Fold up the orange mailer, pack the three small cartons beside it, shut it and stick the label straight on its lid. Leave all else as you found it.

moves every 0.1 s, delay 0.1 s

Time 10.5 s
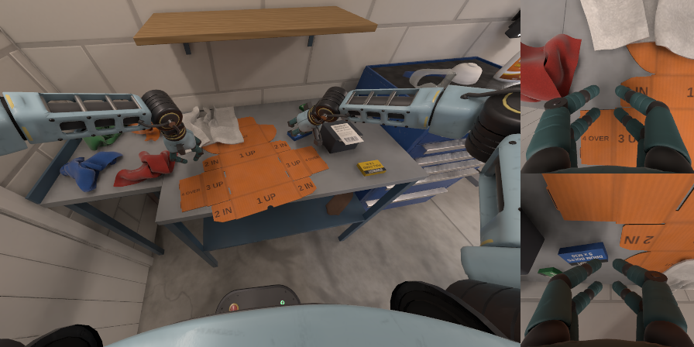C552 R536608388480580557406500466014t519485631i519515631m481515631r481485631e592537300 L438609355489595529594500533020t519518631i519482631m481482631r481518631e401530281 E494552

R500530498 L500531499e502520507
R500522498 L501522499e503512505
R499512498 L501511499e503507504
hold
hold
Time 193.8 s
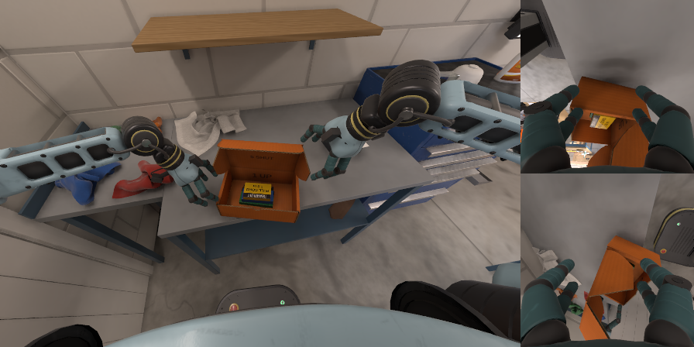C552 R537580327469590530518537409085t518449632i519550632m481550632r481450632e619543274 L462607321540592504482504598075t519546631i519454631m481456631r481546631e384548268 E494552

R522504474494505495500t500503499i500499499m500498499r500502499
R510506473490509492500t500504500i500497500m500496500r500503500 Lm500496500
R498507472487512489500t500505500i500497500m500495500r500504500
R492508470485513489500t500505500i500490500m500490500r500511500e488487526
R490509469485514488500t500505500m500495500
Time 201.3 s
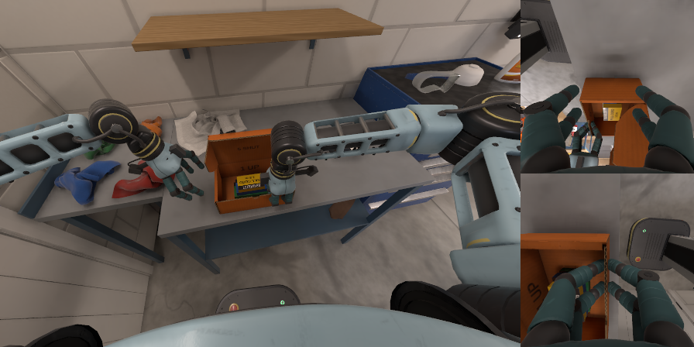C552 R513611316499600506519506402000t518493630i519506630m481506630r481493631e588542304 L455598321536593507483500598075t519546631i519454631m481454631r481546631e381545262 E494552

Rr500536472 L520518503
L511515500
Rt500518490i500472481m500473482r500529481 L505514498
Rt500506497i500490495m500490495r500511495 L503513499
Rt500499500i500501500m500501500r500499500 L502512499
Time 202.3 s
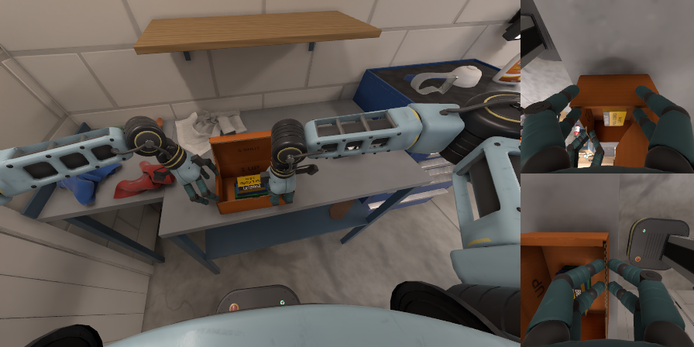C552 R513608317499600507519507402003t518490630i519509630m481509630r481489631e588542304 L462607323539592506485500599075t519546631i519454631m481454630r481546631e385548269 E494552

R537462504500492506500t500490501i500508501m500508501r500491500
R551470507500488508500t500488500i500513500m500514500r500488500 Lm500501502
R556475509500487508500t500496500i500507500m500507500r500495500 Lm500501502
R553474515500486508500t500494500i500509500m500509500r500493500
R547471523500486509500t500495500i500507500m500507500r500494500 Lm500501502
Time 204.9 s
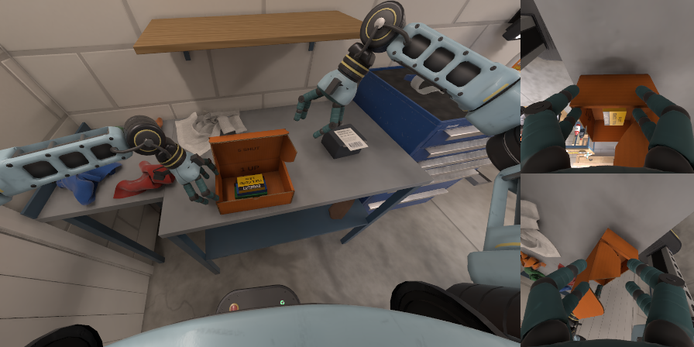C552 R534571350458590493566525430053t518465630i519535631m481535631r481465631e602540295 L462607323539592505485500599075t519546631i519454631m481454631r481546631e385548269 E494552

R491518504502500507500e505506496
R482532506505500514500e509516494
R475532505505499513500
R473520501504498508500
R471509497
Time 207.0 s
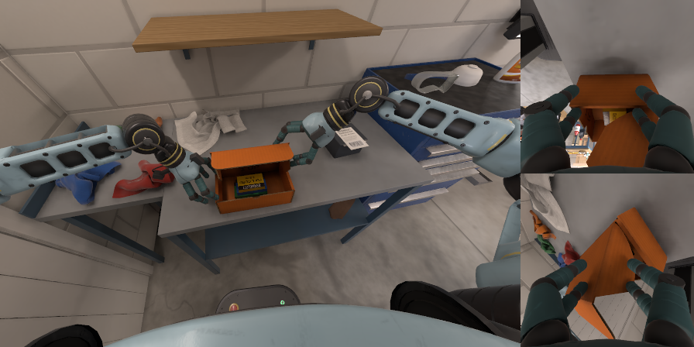C552 R519587339435576506564559451053t518465630i519535631m481536631r481463631e612549286 L462606323539592506485500599075t519546631i519454631m481454631r481546631e384548269 E494552

R502502490497502490500
R502498494489504486500
R503497495486504485500r500505500
R503496495485504484500
R503496495485504485500
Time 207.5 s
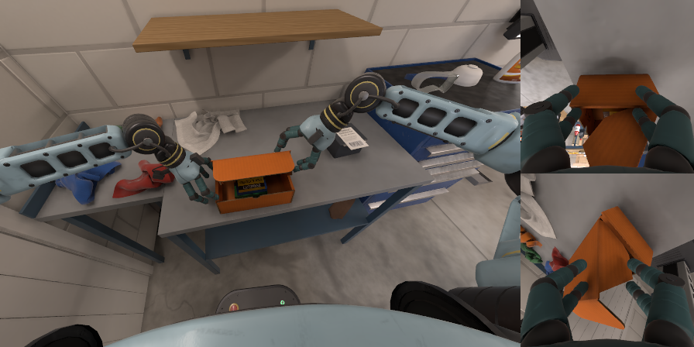C552 R521587335448586502570544444053t518465630i519535631m481536631r481464631e611547287 L462606323539592506485500599075t519546631i519454631m481454631r481546631e385548269 E494552

R503496495485506486500t500500501
R504497495484507488500r500506500e483489515
R504497496483508489500e483489514
R504497496483508489500r500507500
R504497497483509489500
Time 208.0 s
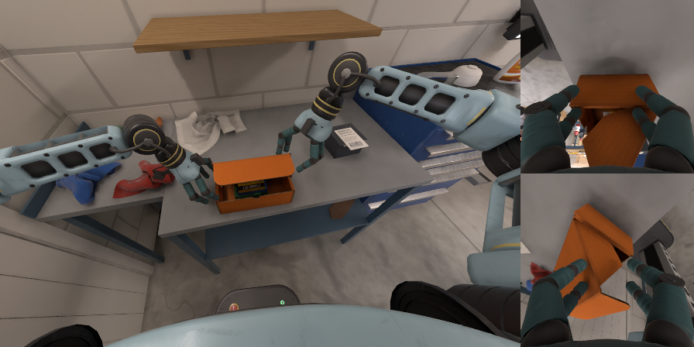C552 R523586332466592483570513429054t518465631i519535631m481536631r481463632e603543295 L462606323539592506485500599075t519546631i519454631m481454631r481546631e385548269 E494552

R504497497483509490500r500507499
R504497498483509490500r500507499 Lm500503502
R503497498483508490500
R503497498483508489500
R503497498484508490500
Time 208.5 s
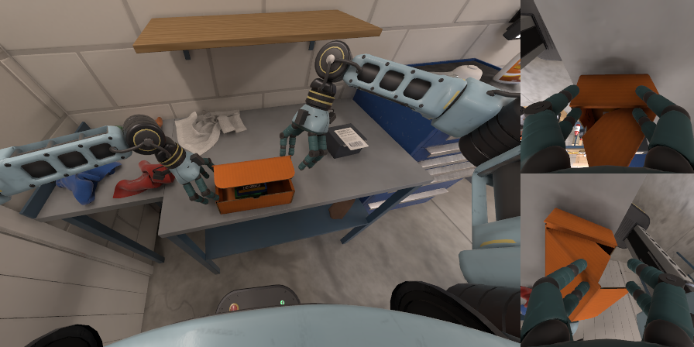C552 R524584330477590463559482421053t518465631i519535631m481536631r481466631e595541300 L462606323539592506485500599075t519546631i519454631m481454631r481546631e385548269 E494552

R502498499489505493500
R501500499495503496500
R495501497500507495500
R489500495502513492500r500504499
R485500494502517489500r500503500
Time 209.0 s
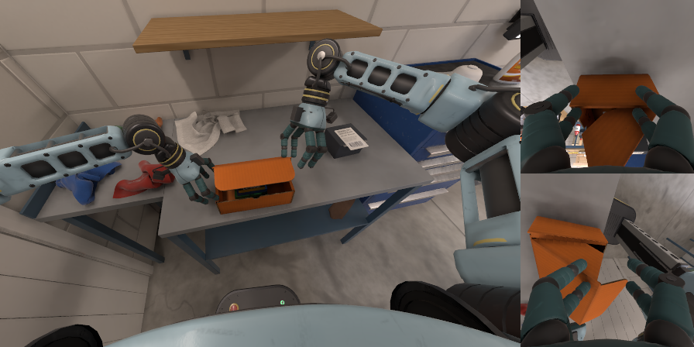C552 R524583329481587455547467418053t518465631i519535631m481535631r481468631e590540303 L462606323539592506485500599075t519546631i519454631m481454631r481546631e385548269 E494552

R484500494503518489500r500501500
R489502494508515492500
R495504495514511495500r500499500
R499505495519508497500
R501506496521505498500r500497501
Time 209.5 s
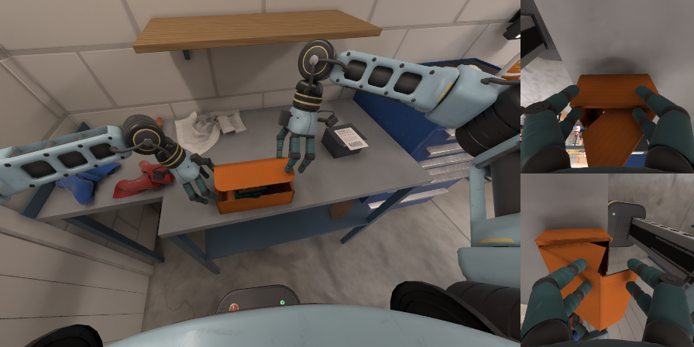C552 R519584327484594471522475406053t519465631i519535631m481535631r481469630e591536302 L462606323539592506485500599075t519546631i519454631m481454631r481546631e384548269 E494552

R502507497521503501500
R502509497521501503500r500497501e519496485 Lr500499500
R502511497521500504500
R501512498521500503500r500498500
R500509499514500503500
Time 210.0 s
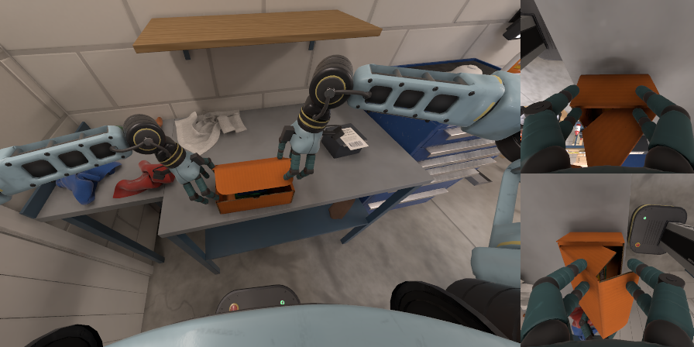C552 R520587326481598505518508402053t518465631i519535631m481535631r481465631e600534295 L462606323539592505486501599075t519546631i519454631m481454631r481546631e385548269 E494552

Lm500503501
Rm500499501r500501500
Rr500501500 Lr500498501
hold
hold
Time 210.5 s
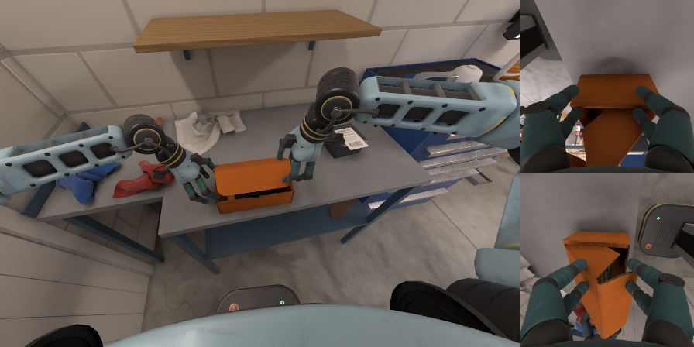C552 R520589326479597514517517403053t518465631i519535631m481535631r481465631e603535293 L462606323539592505486501599075t519546631i519454631m481454631r481547631e385548270 E494552

L499505499
L498500499r500498502
L496499499500498503500
L496500498500497502500m500502501
Rm500499500 L498506498
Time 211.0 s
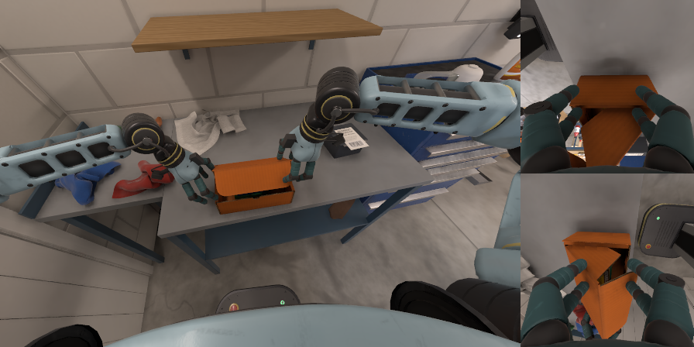C552 R520589326479597513517517403053t518465631i519535631m481535632r481465631e603534292 L462606322537593506484500599075t519546631i519454631m481455632r481545632e384548268 E494552

R500501499502500500500 L501512498m500499500r500499500
R500508501508500501500m500499499 L501513498m500498499
R500517503514500502500 L501513499
R500524506515501503500 Lr500498500
R499527507514500503500 L500512499499499502500m500496500
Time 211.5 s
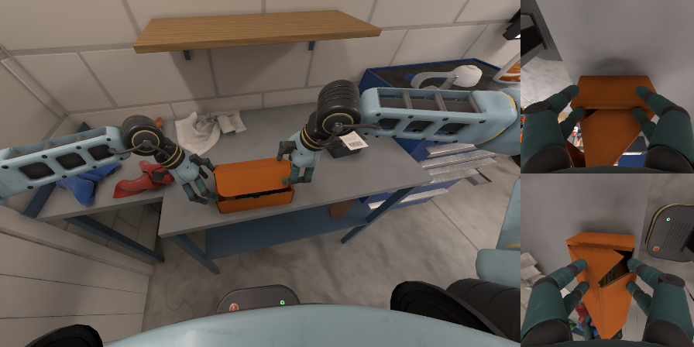C552 R520592327478595524517528405053t518465631i519535631m481536631r481465631e604536292 L462606323538592507483499599075t519546631i519454631m481456631r481546631e384548269 E494552

R500525503513500503500
R501520496512500502500 Lm500496501
R501511493504501497500
R500504493495502491500m500496501 Lm500495502
R499500494489504486500
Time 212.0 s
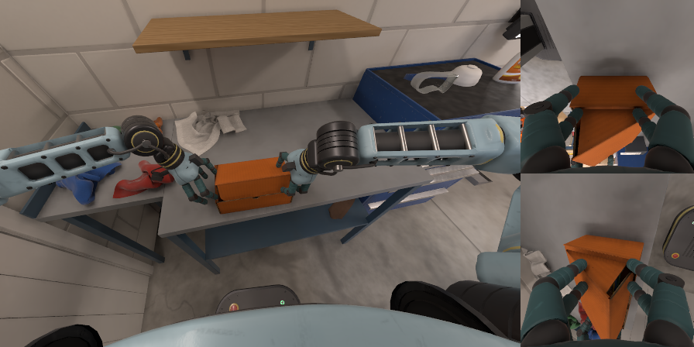C552 R520601327477590537516541410053t518465631i519534631m481537631r481462631e607540291 L461607323538592507483499599075t519546631i519454631m481456630r481546631e384548269 E494552

R499499494486504484500e470483521 Lm500494502
R498500493486504483500m500499500r500506500
R497500494486503482500m500501500r500509500 Lm500494501
R496500494488503481500r500510500 L501512498
R494500493490502481500r500511500 L501512498m500494501e502499503
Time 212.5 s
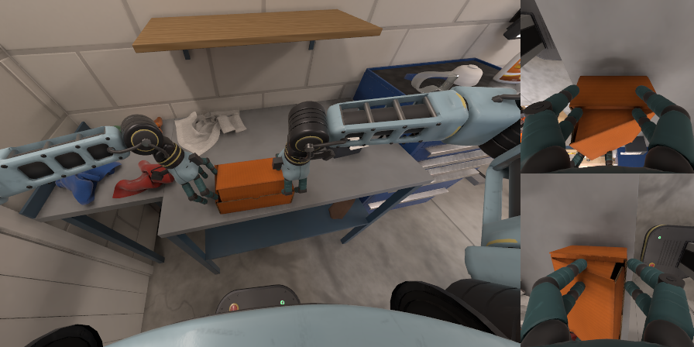C552 R520600324502598520518519404053t518465631i519535631m481534631r481459631e594534299 L461606323539592507483500599075t519546631i519454631m481455631r481545631e384548268 E494552

R490502492490501486500r500512500 Lm500493501e502499503
R487505491489501493500r500513499
R487509492490501500500r500511499 Lr500500501
R490511494492500506500r500508499
R495514495494500510500
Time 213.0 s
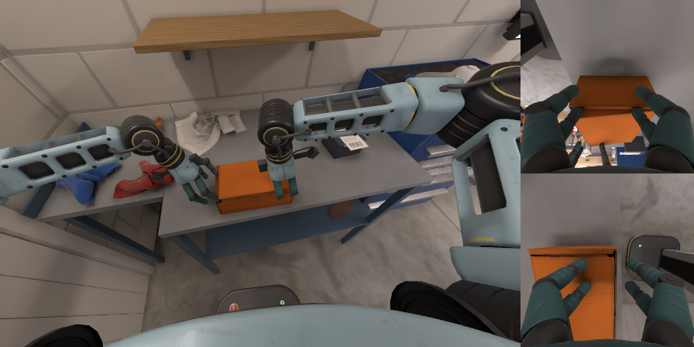C552 R515602320516599506517503402053t518465631i519535631m481534631r481469631e581533305 L462607323539592507483500598075t519546631i519454631m481455631r481545631e384548268 E494552

R499515496496500511500r500502500 Lm500493500
R500511497497500508500 Lr500501501
Rr500499500 Lm500493500
Rr500498501
Rr500497501 Lm500492500
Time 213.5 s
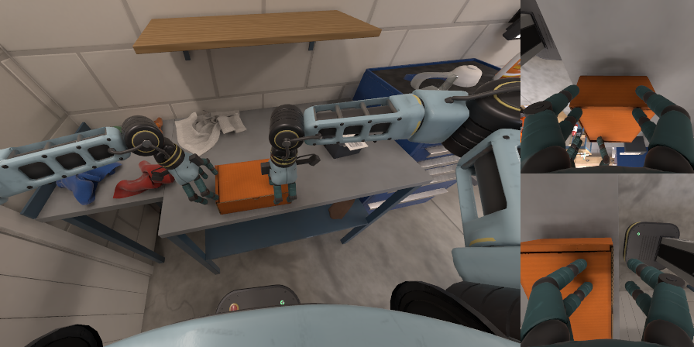C552 R514606319503600501517501401054t519465631i519535631m481534631r481470630e586537304 L461607323538592507483500598075t519546631i519454631m481455631r481546631e384548269 E494552

Rr500496501
hold
Rr500495502 Lr500501501
R501500501t500501499r500494502 L500509498t500499500i500501500r500500501
R509484502 L492492498
R519467503t500501500r500493502 L484474501500500503500t500498500m500497500
R535464501500500500500r500498500 L480467514505497506500t500499501m500503500r500499500
R548473498500500501500r500500499 L480473527509494510500m500504500r500499499
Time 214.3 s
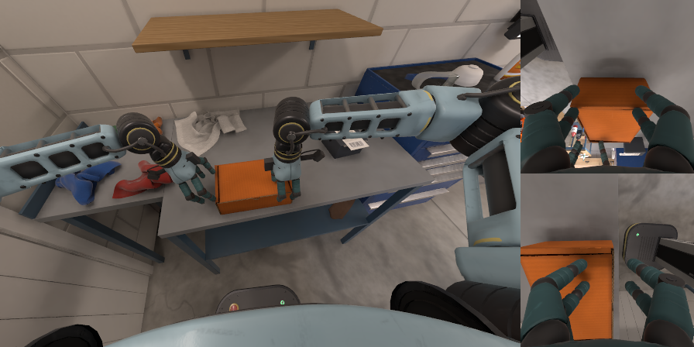C552 R517601319504600500517500401053t519466631i519535631m481534631r481465632e590535301 L459604322537593506483500598074t519545631i519455631m481449631r481546632e383547266 E494552

R558487498r500502499 L481487539513492513500m500504500
R562497499499500501500 L482495548514491514500t500498500i500503500m500502500r500499500e512490516
R563501499 L481498552515491514500t500493499i500510500m500509500r500492500e515489518
R563502498499500501500 L480498552515491514500t500499500i500503500m500502500r500497500
R563502497 L479497550516491514500t500502499i500498499m500501499r500501499
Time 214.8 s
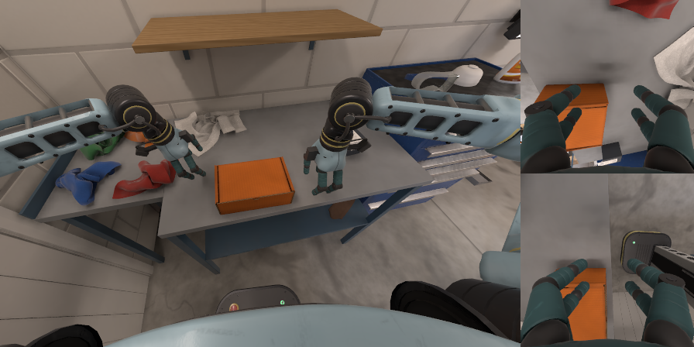C552 R541594319501600500517500401053t519466631i519535631m481534631r481466631e610538286 L449597340518595526474479594068t519542631i519458631m481455631r481543631e386542270 E494552

R559502497 L479497549516491514500t500503500i500497500m500500499r500502500
R540501498500500500500 L480496549516490514500t500501499i500497499m500500499r500502499
R520501499 L480496549516490514500i500500499m500501500r500499500
L479496549516491514500t500500499i500499499m500500499r500500499
L479496548516491514500
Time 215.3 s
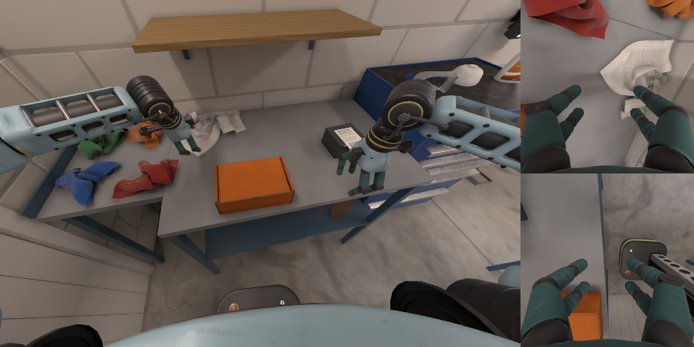C552 R563595319499600500517500402053t519466631i519535631m481534631r481466631e621544269 L439595364493587548468452582070t519543630i519457631m481457631r481543631e394540279 E494552

L480495547516491514500r500501499
L482494543515491514500e528502520
L488496528511494510500e521499514
L494497513e511500507
hold
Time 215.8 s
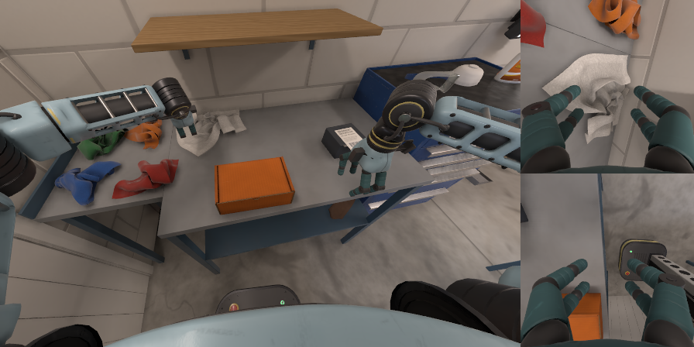C552 R563595319500600500517500401053t519466631i519535631m481534631r481466631e621544269 L431593384470572563471431566070t519543630i519457630m481457630r481543630e405540287 E494552

R499499498
hold
hold
hold
R499499499 L499501499
R499499498 L498501499
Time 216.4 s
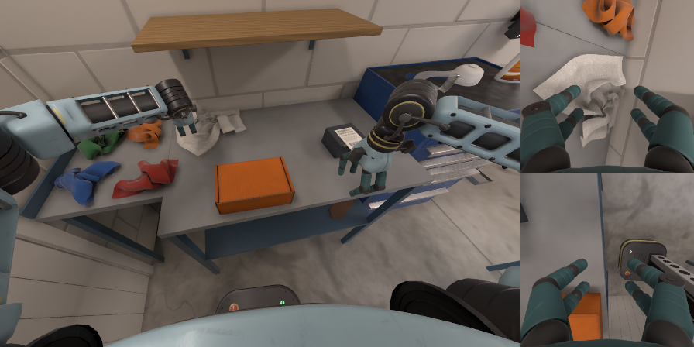C552 R563595319500600500517500401053t519466631i519535631m481534631r481466631e621544269 L430592385468570564471429564070t519543630i519457630m481457630r481543630e405540287 E494552

hold
hold
hold
B501500499
B505498489
B513495472
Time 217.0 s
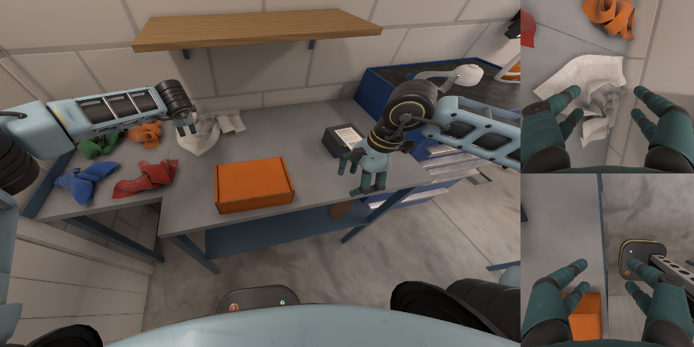C552 R563595319500600500517500401053t519466631i519535631m481534631r481466631e621544269 L430593385468570564471429564070t519543630i519457630m481457630r481543630e405540287 E494552

B520493456
B524491447
B525490447
B521492456
B513495471
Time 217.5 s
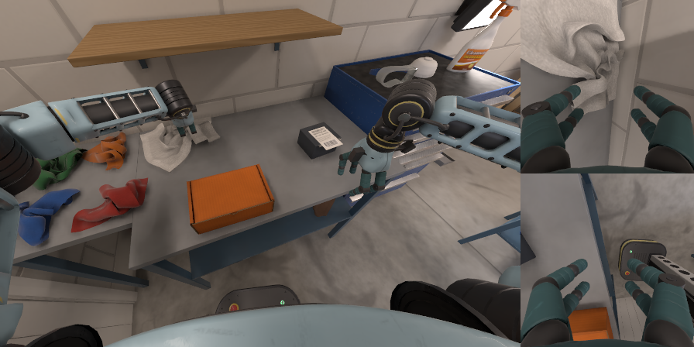C552 R563595319500600500517500401053t519466631i519535631m481534631r481466631e621544268 L430593385469570564471429564070t519543630i519457630m481457630r481543630e405540287 E494552

hold
hold
hold
hold
hold
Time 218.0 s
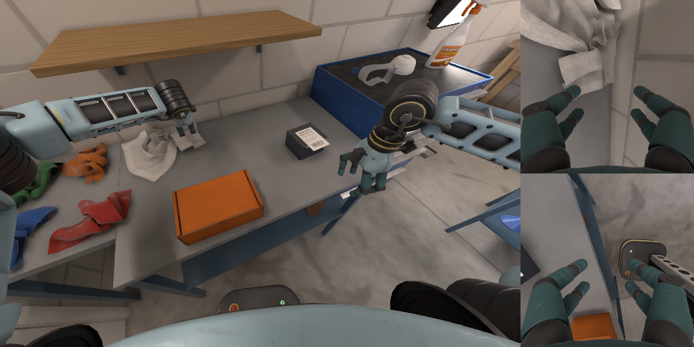C552 R563594318500600500517500401053t519466631i519535631m481534631r481466631e622544269 L430592385468570564471429564070t519543630i519457630m481457630r481543630e405540287 E494552

hold
hold
hold
hold
R499499499
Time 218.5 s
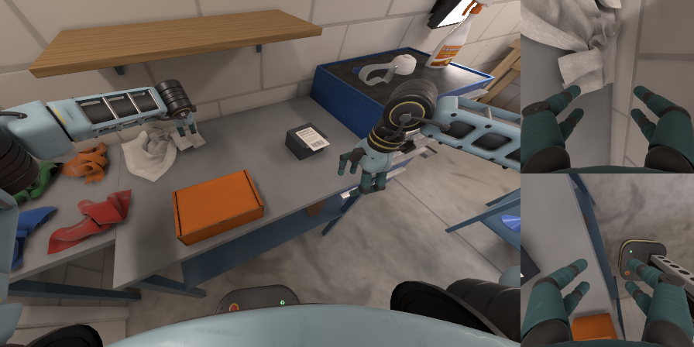C552 R563595319500600500517500401053t519466631i519535631m481534631r481466631e621544269 L430593385468570564471429564070t519543630i519457630m481457630r481543630e405540287 E494552

hold
hold
L495514508
L491528518500501499500
L488539525500501498500
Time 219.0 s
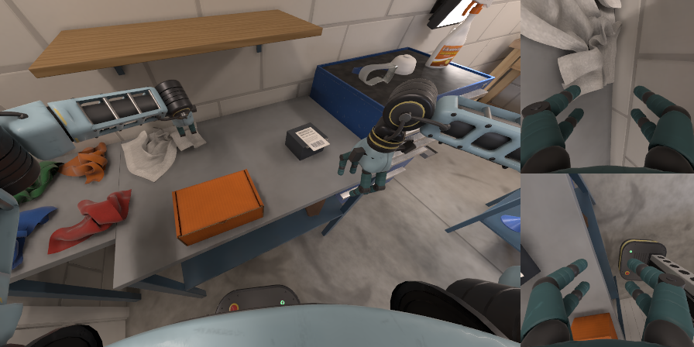C552 R563595319500600500517500401053t519466631i519535631m481534631r481466631e621544269 L429594386468570564471429564071t519543630i519457630m481457630r481543630e406541288 E494552

L488540525
L491535516501501499500
L495528507
L498523501
L499520499
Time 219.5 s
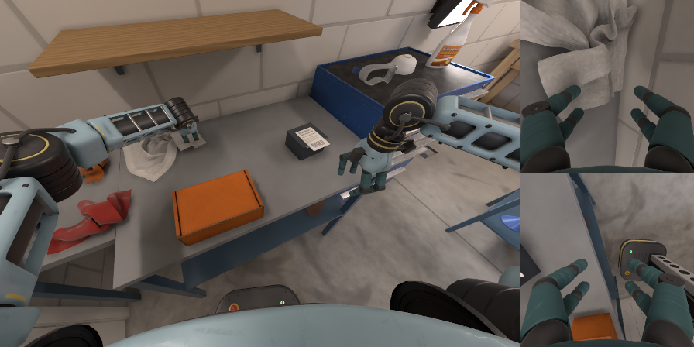C552 R563595318500600500517500401053t519466631i519535631m481534631r481466631e621544268 L425611395471571564471430565071t519543630i519457630m481457630r481543630e412551291 E494552

L500515499
hold
L499503499i500497500
hold
Li500494500
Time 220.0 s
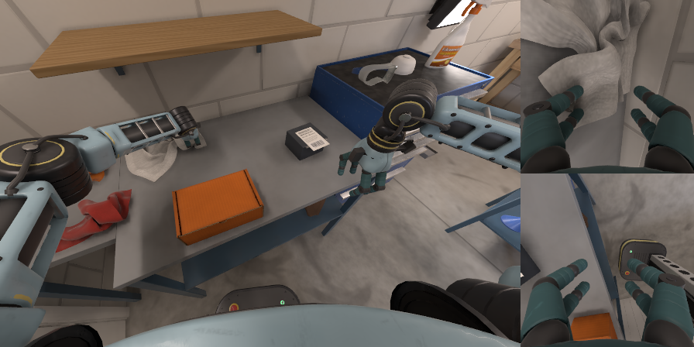C552 R563595319500600500517500401053t519466631i519535631m481534631r481466631e621544269 L425616395471571564471429565066t519543630i519461630m481457630r481543630e413554292 E494552

hold
Li500493500m500499500
Li500492500
Li500491500
hold
L499501499i500490500
Li500489500m500499500
L500501496
L502501486i500488499
L504501476
L505501470i500487499
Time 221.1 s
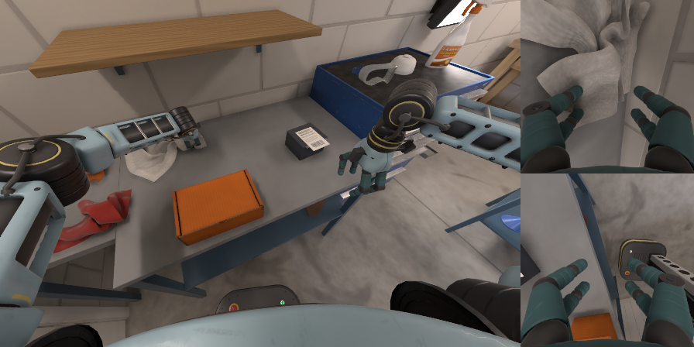C552 R563595319500600500517500401053t519466631i519535631m481534631r481466631e621544269 L426616394471571564471429564067t519543630i519460630m481457630r481543630e412553291 E494552

L506500468
L506501468i500487499
L507501467i500487499
L507502467i500487499
L507501467
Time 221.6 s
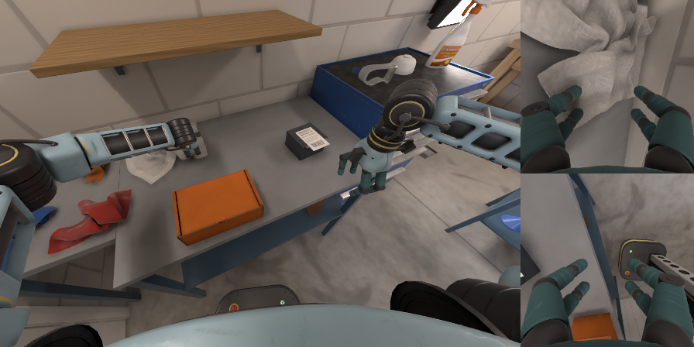C552 R563595319500600500517500401053t519466631i519535631m481534631r481466631e621544269 L429615380471570565471429564069t519543630i519458629m481457630r481543630e402551286 E494552

L506501468i500486499
L505501471
L503502480
hold
hold
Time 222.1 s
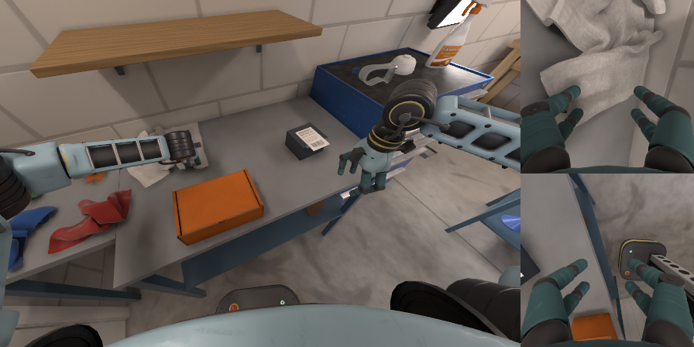C552 R563595319500600500517500401053t519466631i519535631m481534631r481466631e621544269 L432615368471570565471429564070t519543630i519457629m481457630r481543630e397550282 E494552

hold
hold
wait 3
R499499514508498502500t500501500i500498500m500498500r500502500 L495482497
R498498528515496505500t500507499i500490499m500490499r500510499 L490462494t500498495i500496495m500503494r500497494
R498498537520495507500t500504500i500495500m500495500r500504500 L487448490500500499500t500497500i500507500m500505500r500495500e485475484
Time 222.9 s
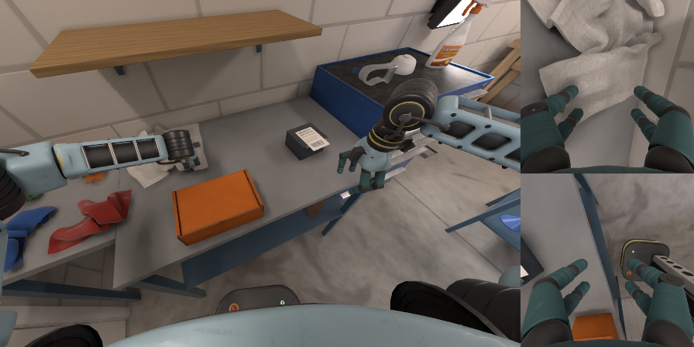C552 R563595322498600505519505402051t519466631i519534631m481534631r481466631e621544268 L431612367471571564471429565076t519543630i519451629m481457629r481543630e396549281 E494552

R498497538522495507500t500507499i500490499m500490499r500510499 L487449485498500499500t500491499i500522499m500515499r500485499e484477482
R498498539522495507500t500514497i500480495m500480495r500520495 L488464475492500497500t500496493i500511492m500504492r500496492e483484480
R498498540522494507500t500503499i500496499m500495499r500505499 L488482465486500494500t500497498i500508499m500505498r500495498e482491478
R498499541523494507500t500498501i500504501m500504501r500496501 L489497456483501493500t500491498i500515497m500513496r500487496e481495475
R498498541523494507500t500496502i500507502m500508502r500492502 L490503450481501492500t500497493i500501493m500501493r500499493e481497473
